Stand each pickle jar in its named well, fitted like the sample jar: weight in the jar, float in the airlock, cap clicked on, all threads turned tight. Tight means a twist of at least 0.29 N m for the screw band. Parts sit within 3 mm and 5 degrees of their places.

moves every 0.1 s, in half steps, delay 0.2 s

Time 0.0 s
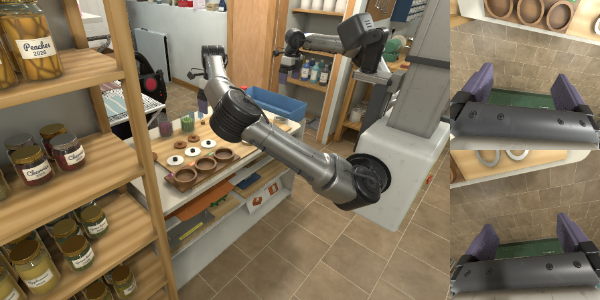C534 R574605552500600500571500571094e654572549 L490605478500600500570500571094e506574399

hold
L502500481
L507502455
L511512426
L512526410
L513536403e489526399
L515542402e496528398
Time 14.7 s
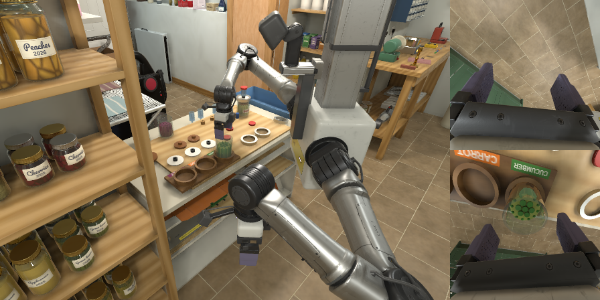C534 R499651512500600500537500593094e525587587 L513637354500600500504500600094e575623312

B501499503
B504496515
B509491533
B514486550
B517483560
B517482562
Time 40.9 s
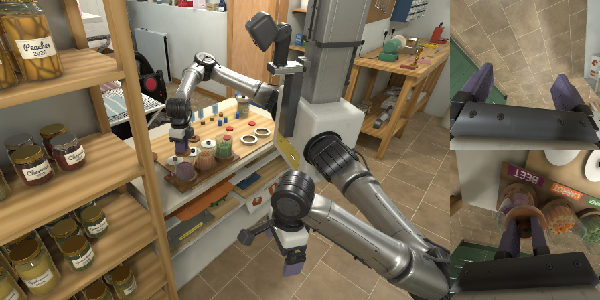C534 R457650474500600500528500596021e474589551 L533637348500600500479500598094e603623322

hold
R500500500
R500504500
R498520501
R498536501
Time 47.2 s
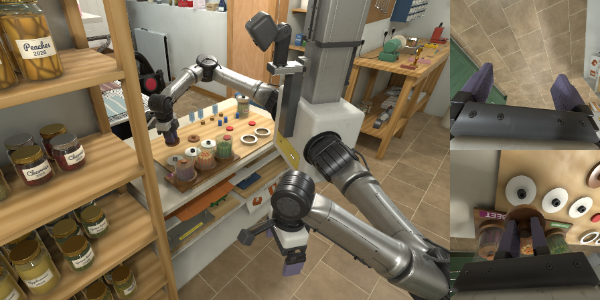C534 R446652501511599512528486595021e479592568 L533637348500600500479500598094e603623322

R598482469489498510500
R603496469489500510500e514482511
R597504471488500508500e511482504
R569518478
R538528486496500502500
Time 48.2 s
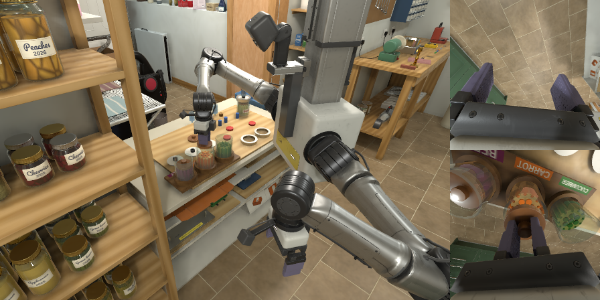C534 R478650492500600500528500596021e483587571 L533637348500600500479500598094e603623322

R499540503
R501548502
R501544502
R500538500
R500532500e494510496
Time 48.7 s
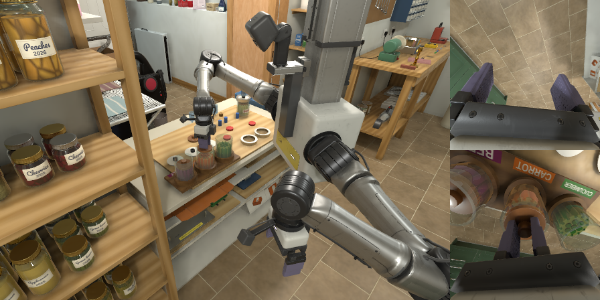C534 R478658492500600500528500596021e481592571 L533637348500600500479500598094e603623322

R500518500
hold
hold
R500500500
hold
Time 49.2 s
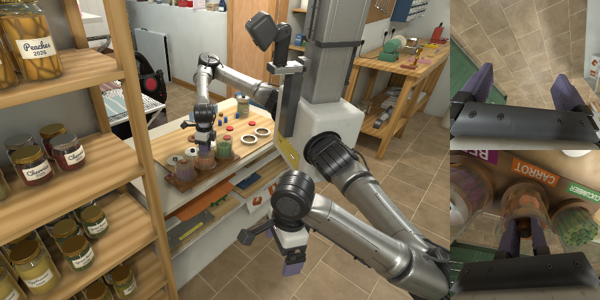C534 R478663492500600500528500596021e480593570 L533637348500600500479500598094e603623322

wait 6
R500500500500500500510
R500500500500500500506
hold
hold
hold
R500484500
R500462500500500500515
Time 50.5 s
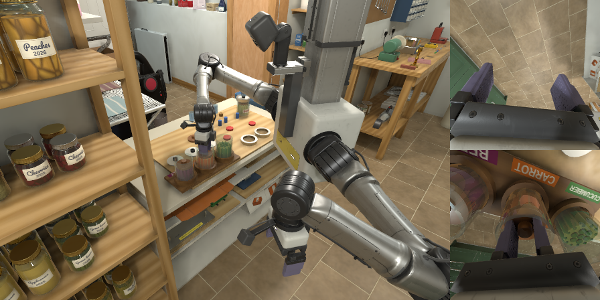C534 R478663492500600500528500596027e480593570 L533637348500600500479500598094e603623322

R498446501
R499448503
R500464500
R502484499
hold
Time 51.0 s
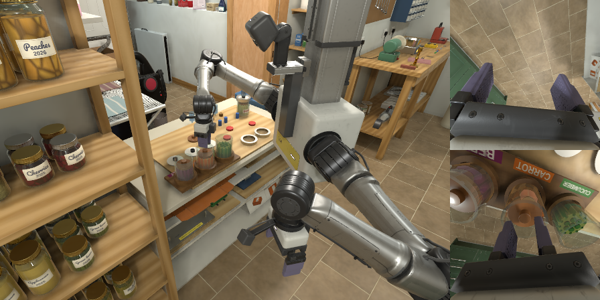C534 R478652492500600500528500596040e483589572 L533637348500600500479500598094e603623322

R500500500
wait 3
B499501496
B498502486
B497505473
B496507459
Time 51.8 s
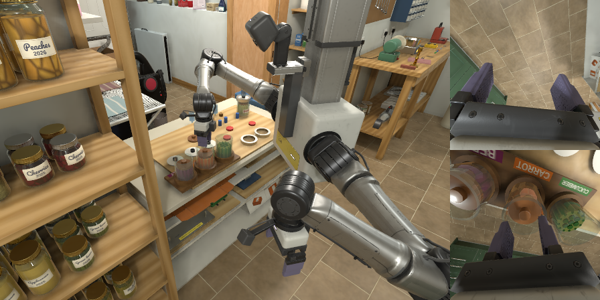C534 R479651492500600500528500596042e484589573 L532637349500600500479500598094e602623322

B494509447
B492511436
B490512429
B489512423
B488512421
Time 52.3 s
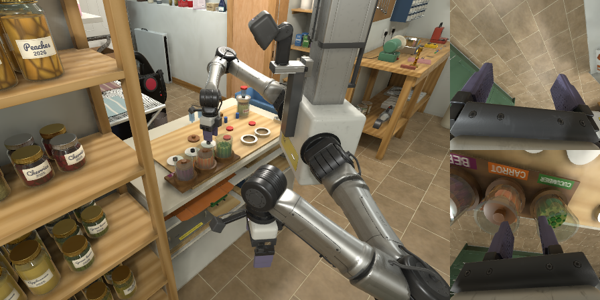C534 R487651507500600500545500589042e510589586 L515637356500600500497500600094e576623317

B488511421
B488510425
B488509430
B489507438
B490505448
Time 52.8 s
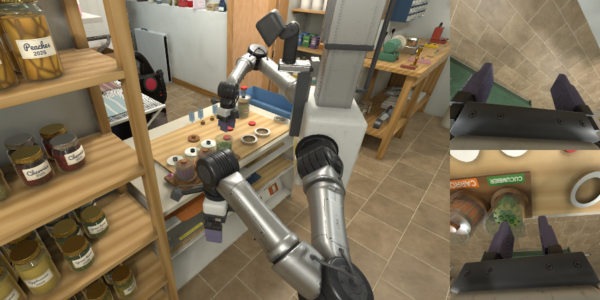C534 R507651526500600500568500574042e550589596 L492637374500600500524500597094e540623320

B493503461
B495502474
hold
hold
hold
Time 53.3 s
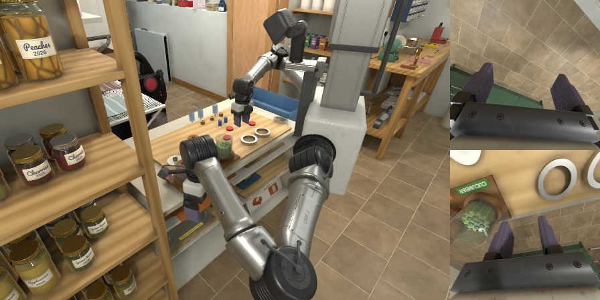C534 R521651535500600500578500563042e570589598 L483637386500600500539500592094e525623325

hold
hold
hold
R471500509
R441502520
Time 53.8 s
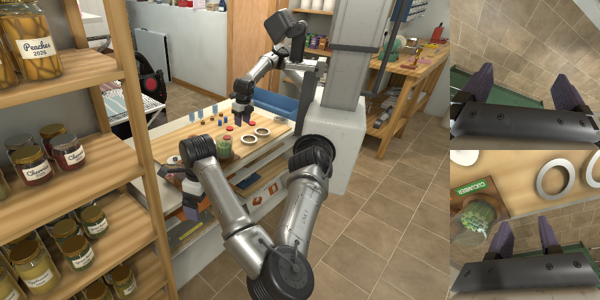C534 R520651535500600500578500563042e570589598 L483637386500600500538500592094e526623325

R418514528
R409528532e456520483
R404538535e453522480
R403538533
R403538533
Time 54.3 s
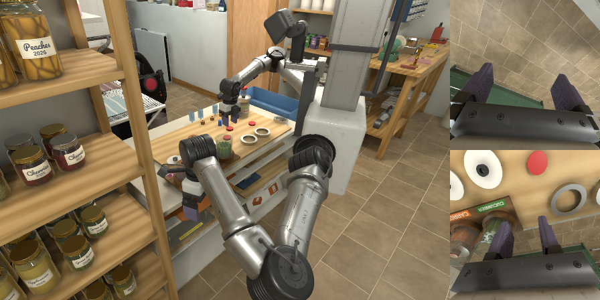C534 R501656542500600500578500563042e561593595 L483637386500600500538500592094e526623325

R403538533
R403538533501498502500
R403538533e444534462
R401538534e441536455
R405538534e444540453
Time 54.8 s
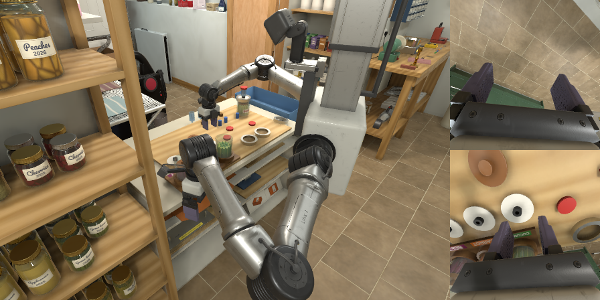C534 R476666551501600500577500564042e546602587 L483637386500600500539500592094e526623325

R424532527e453536458
R447522519e467526467
R471512509e482510480
Re492504493
R498500501
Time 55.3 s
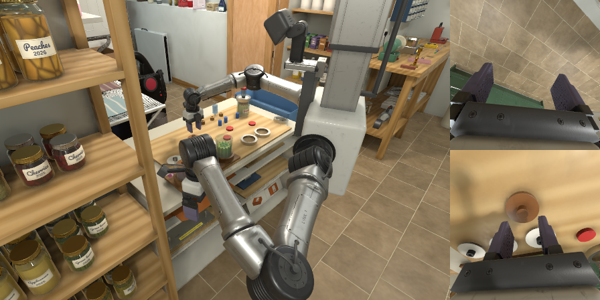C534 R459673557500600500577500564042e536609577 L483637386500600500539500592094e526623325

hold
R500504500
R500524500
R500548500500500500491
R499554498
R499544498
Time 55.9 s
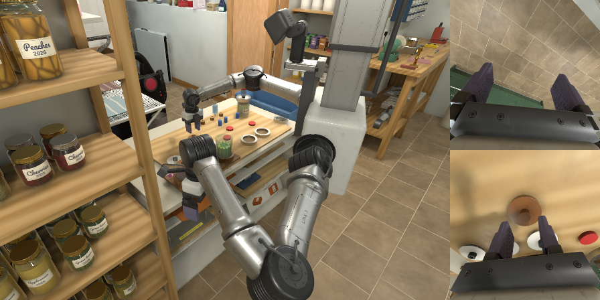C534 R458676557500600501577500564042e535612577 L483637386500600500539500592094e526623325

R500524500
hold
hold
R500500500500500500476
hold
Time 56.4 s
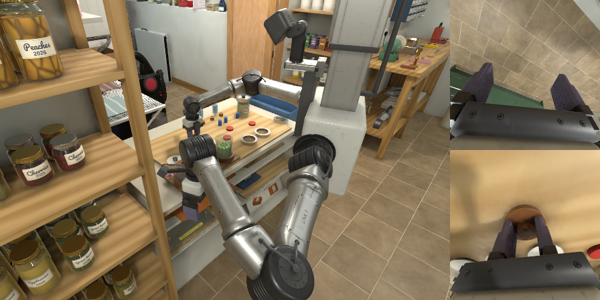C534 R459683557500600501577500564033e535616577 L483637386500600500539500592094e526623325

hold
hold
hold
hold
R513468485
R527438469
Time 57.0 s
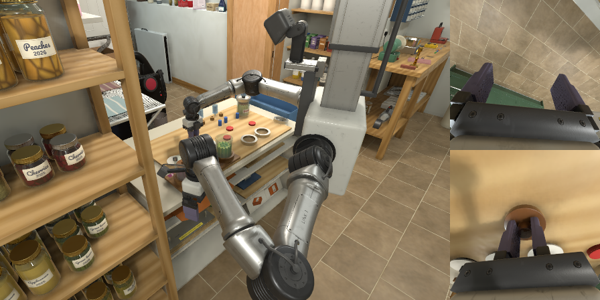C534 R458683557500600501577500564021e535616577 L483637386500600500539500592094e526623325

R542422453
R553428444
R560430436e527440514
R561430433e524442508
R559430434e521444503
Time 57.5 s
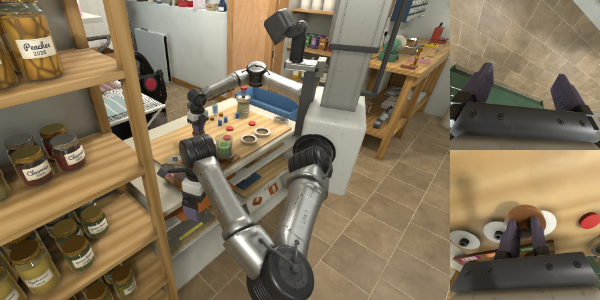C534 R470667545499600501577500564021e541603581 L483637386500600500539500592094e526623325

R560434431
R566444429
R570458424
R573474421
R570488420e499470483
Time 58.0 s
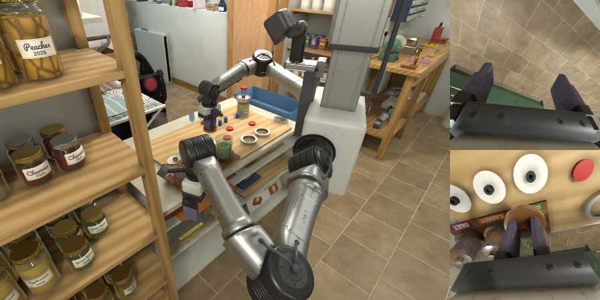C534 R486652527499600501577500564021e545591581 L483637386500600500539500592094e526623325

R559496434
R544498452
R523500474
hold
hold
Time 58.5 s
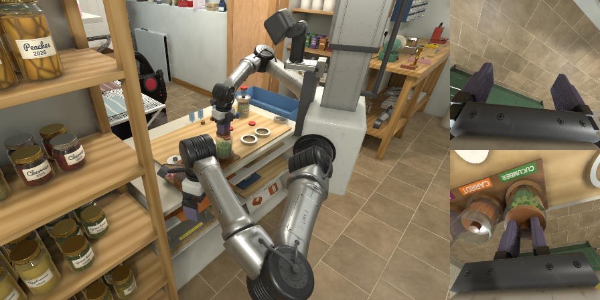C534 R499650512500600501577500564021e544586578 L483637386500600500539500592094e526623325

hold
R500518500
R498538501
R500548500
R500544500
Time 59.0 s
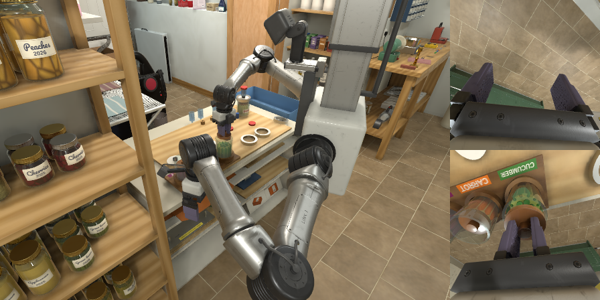C534 R499654512500600501577500564021e543588578 L483637386500600500539500592094e526623325

R500538500
R498532501e493512499
R498518501e497504499
R500506500
hold
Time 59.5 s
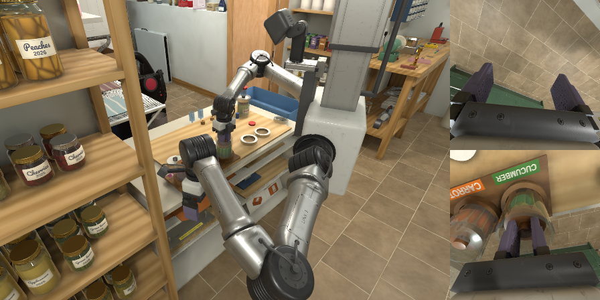C534 R499663512500600500577500564021e541592578 L483637386500600500539500592094e526623325

hold
R500502500500500500510
R500502500500500500506
hold
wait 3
R500494500500500500515
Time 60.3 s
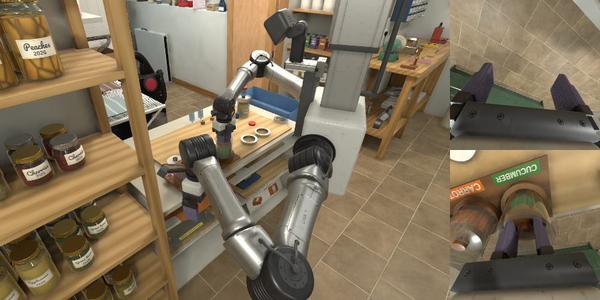C534 R499663512500600500577500564027e541592578 L483637386500600500539500592094e526623325

R501462502
R495430507500504500500
R481430529500516500500
R465454552500530500500
R459484566500536500500e520496519
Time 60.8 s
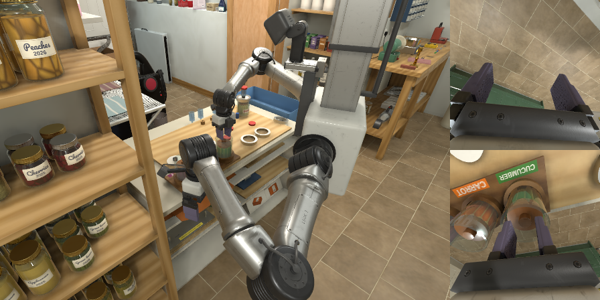C534 R497653514500600500580500560041e544588579 L483637386500600500539500592094e526623325

R456508570500538500500e513508518
R454534571500540500500e505520515
R454552571500540500500
R455568568500538500500
R461576563500534500500
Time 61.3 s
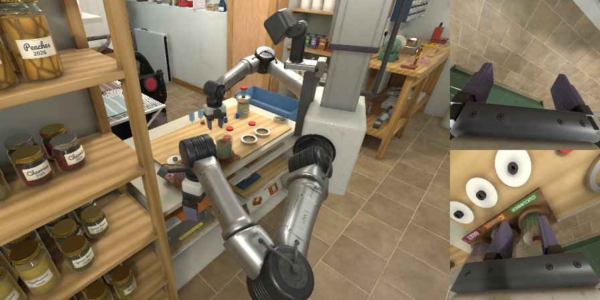C534 R486656532500600500596500530042e547591583 L483637386500600500539500592094e526623325

R470578548501526502500
R480568532501518502500
R489542514
hold
R498500501
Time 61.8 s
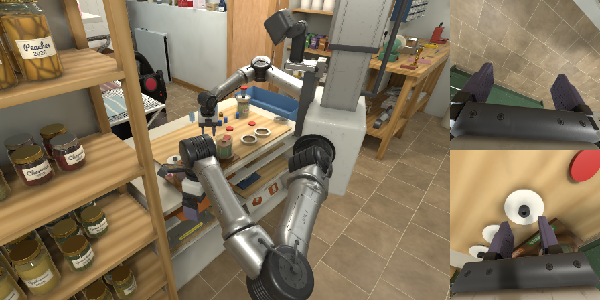C534 R479673543500600500600500509042e544602585 L483637386500600500539500592094e526623325

R500498500500500500500
R500504500
R500524500
R500548500500500500491e492518497
R502554499
R499544498
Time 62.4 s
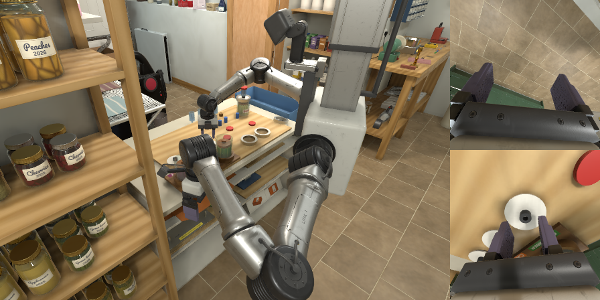C534 R479678543500600500600500509042e544604585 L483637386500600500539500592094e526623325

R500526500
hold
hold
R500498500500500500476
hold
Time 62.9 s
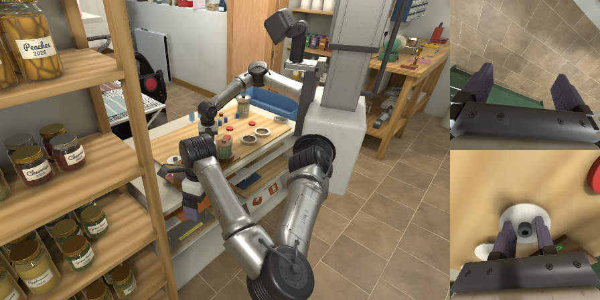C534 R479684543500600500600500509033e542607584 L483637386500600500539500592094e526623325

R500500500
hold
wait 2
R500468487
R499434470
R497412453
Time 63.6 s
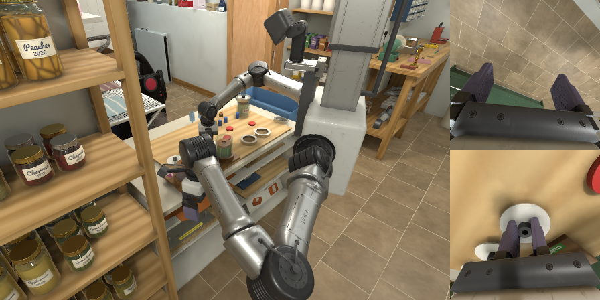C534 R479684543500600500600500509021e542606584 L483637386500600500539500592094e526623325

R500414445
R502414439e489446468
R499416438
R499424432
R499440423
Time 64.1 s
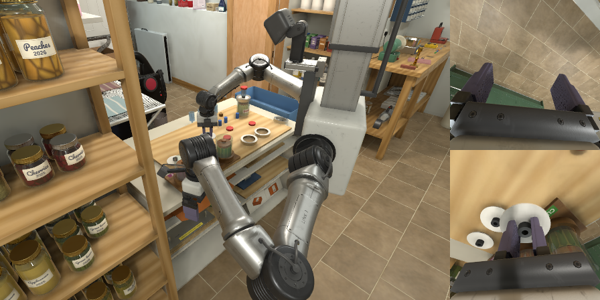C534 R479662530500600500600500509021e541593577 L483637386500600500539500592094e526623325

R499464410
R500484398
R500496394
R499496396e464488429
R498498417
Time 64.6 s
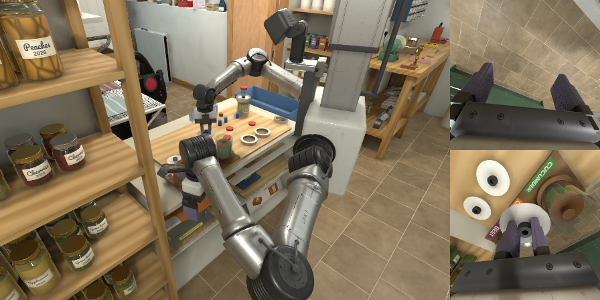C534 R479651508500600500600500509021e533588563 L483637386500600500539500592094e526623325

R499498443
R500500471
R500498491
hold
hold
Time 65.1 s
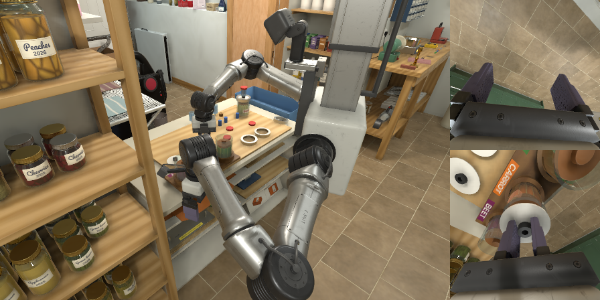C534 R478651492500600500600500509021e528586554 L483637386500600500539500592094e526623325

hold
R500514500
R500526500
R500532500
R500524500
R500514500
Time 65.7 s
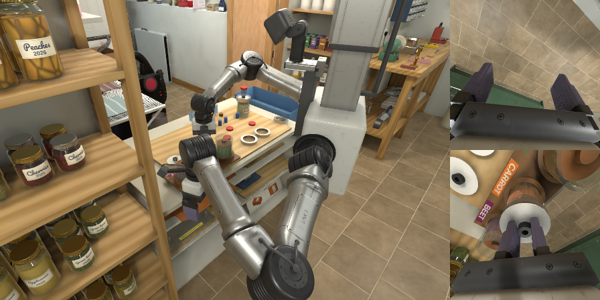C534 R478655492500600500600500509021e527589554 L483637386500600500539500592094e526623325

hold
R500502500
hold
R500502500500500500513
hold
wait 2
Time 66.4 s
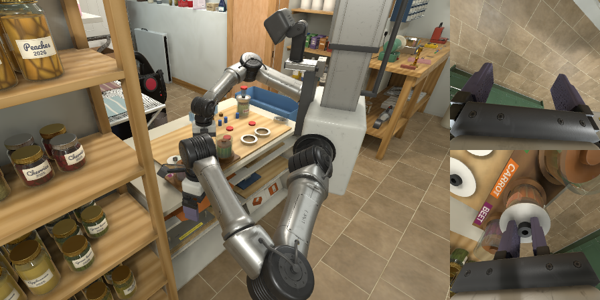C534 R478656492500600500600500509026e527589554 L483637386500600500539500592094e526623325

R500494500500500500508
R498460501
R489426505500502500500
R456428519500504500500
R422454531500506500500
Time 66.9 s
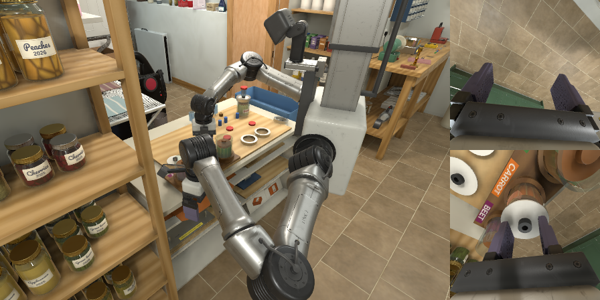C534 R478649492500600500600500509042e528586554 L483637386500600500539500592094e526623325

R401490538500508500500e476524465
R396518538500508500500e470538457
R406554536500506500500
R420578532501506502500
R432596528501506502500
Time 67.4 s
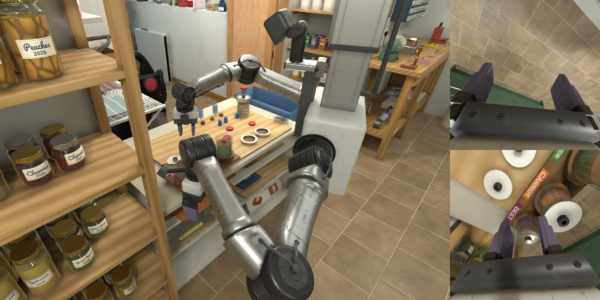C534 R455647501501600500600499503042e523593545 L483637386500600500538500592094e526623325

R439600525501504502500
R457596516501504502500
R476584509
R491552504
hold
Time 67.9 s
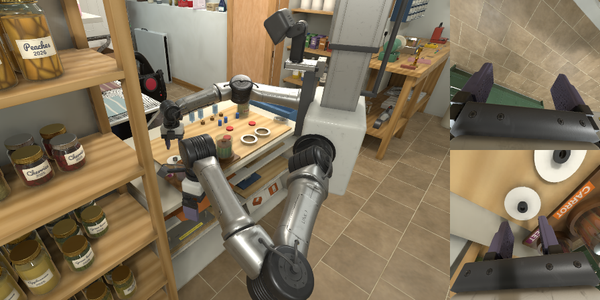C534 R442671506501600500600499499042e517612536 L483637386500600500539500592094e526623325

hold
hold
R500526500
R499550498500500500491
R501558497
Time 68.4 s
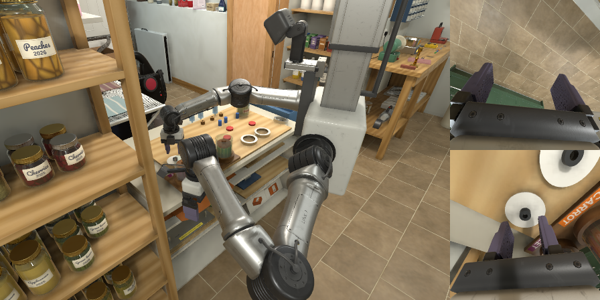C534 R441674506500600500600500499042e516614536 L483637386500600500539500592094e526623325

R499544498
R500526500
R500510500
hold
R501500502500500500476
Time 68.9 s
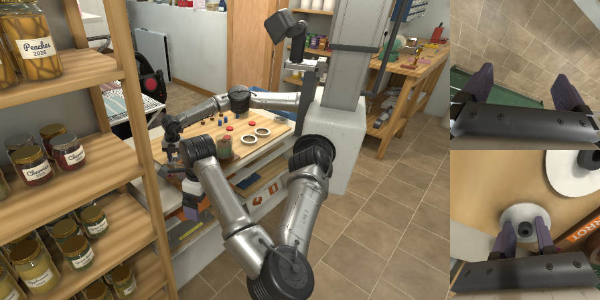C534 R442684506500600500600500499033e516620535 L483637386500600500539500592094e526623325

hold
hold
hold
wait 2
R502464495
R505428487
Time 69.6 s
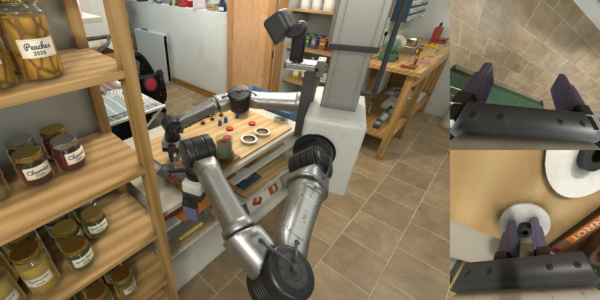C534 R442684506500600500600500499021e516620535 L483637386500600500539500592094e526623325

R509406473
R519408460
R525408450
R526412448e508436485
R530428437
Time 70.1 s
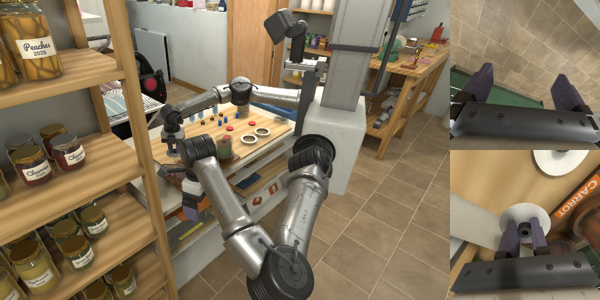C534 R444665500500600500600500499021e517606536 L483637386500600500539500592094e526623325

R535450425
R543474413
R543486409
R537494425
R525496446
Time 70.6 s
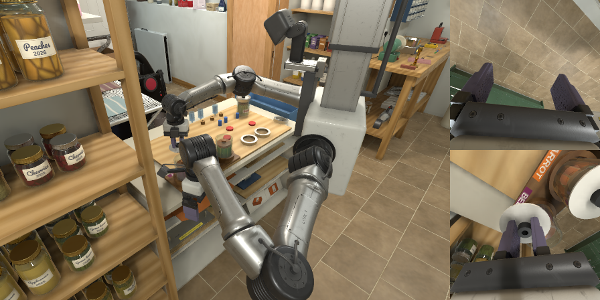C534 R453651481500600500600500499021e518596529 L483637386500600500539500592094e526623325

R512498474
R505500491
hold
hold
hold
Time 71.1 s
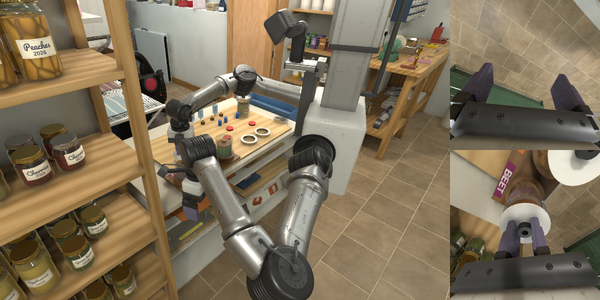C534 R458650472500600500600500499021e519595526 L483637386500600500539500592094e526623325

R500514500
R500528500
R500532500
R499524498
R499514498
hold
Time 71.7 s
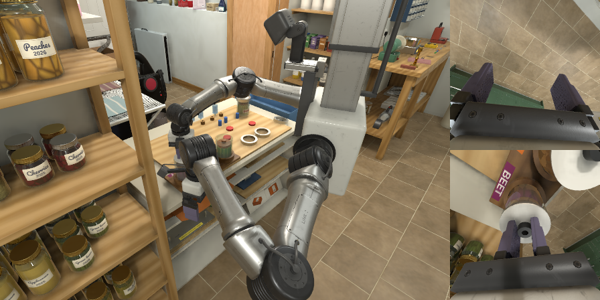C534 R458656472500600500600500499021e518598526 L483637386500600500539500592094e526623325

hold
R500504500500500500513
hold
hold
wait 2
R501500502
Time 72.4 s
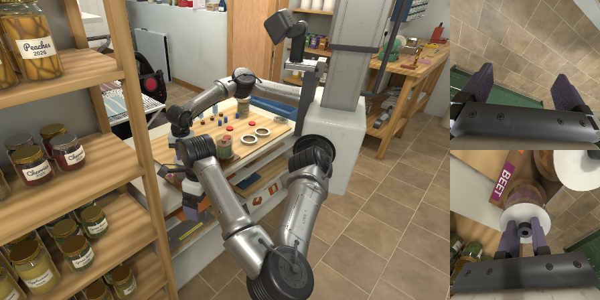C534 R458657471500600500600500499030e518598526 L483637386500600500539500592094e526623325

R500478504500500500508
R500440509
R500420529
R502430565
R503462598
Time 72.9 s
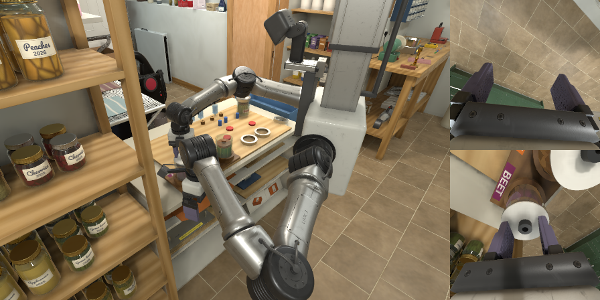C534 R458649473500600500600500499042e519593528 L483637386500600500539500592094e526623325

R503492614e524484586
R505514617
R506524615
R504538611
R504556600
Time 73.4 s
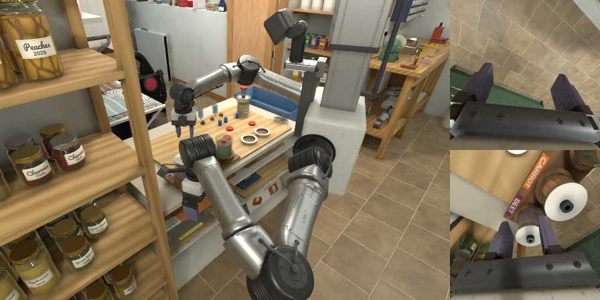C534 R459644499500600500600500499042e525590549 L483637386500600500539500592094e526623325

R502578588
R504592573
R504596554
R502590532e500542518
R500566513
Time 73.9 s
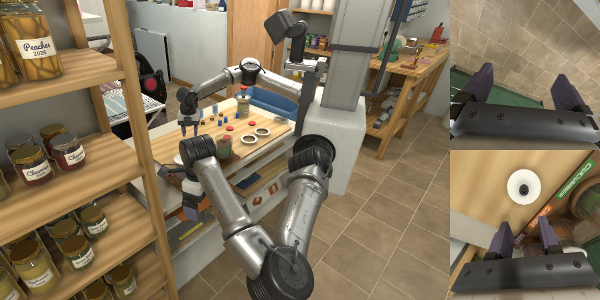C534 R460662522500600500600500499042e529601564 L483637386500600500539500592094e526623325

R499530503
hold
R500498500
R500500500
R500514500
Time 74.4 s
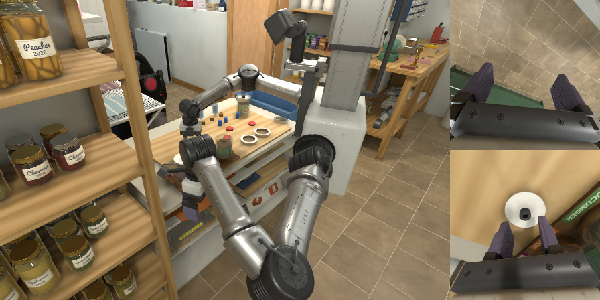C534 R460673525500600500600500499042e528605564 L483637386500600500539500592094e526623325

R500538500
R500552500500500500491
R500550500
R499534498
R500518500
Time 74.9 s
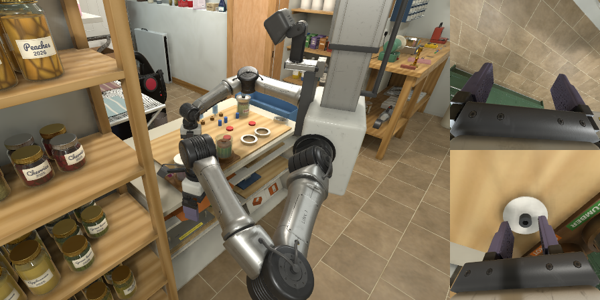C534 R460681525500600500600500499042e527610564 L483637386500600500539500592094e526623325

hold
hold
R500500500500500500476
hold
hold
